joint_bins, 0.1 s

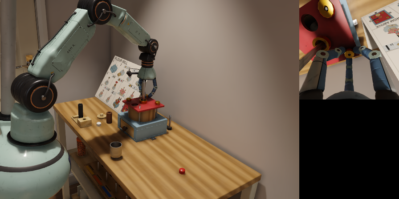R joints -12 30 87 -2 56 -25, 529 116 169, 0 0 -100, 79 61 0, 25, tips 0 -20 147, 18 10 147, -17 10 147. Torso joints 283. Base. Camera -203 -941 641, 54 76 -36, 82 -57 5

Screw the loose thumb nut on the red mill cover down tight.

128 128 128 128 128 82 12 128 130 127 128 128 127 131 127 127 128 128 128 128
